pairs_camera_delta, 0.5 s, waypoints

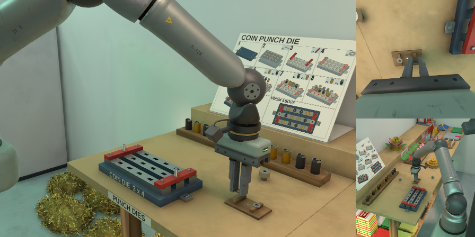R 133 151 759, -2 96 29, -69 -22 69, 15. Base. Camera 405, 1 -96 -29

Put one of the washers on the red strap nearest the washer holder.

position x=-85 y=-53 z=+10 rotation rx=+0.0 ry=+0.0 rz=+0.1 grip=-14 | base forward=+0 left=+0 turn_left=+0.0
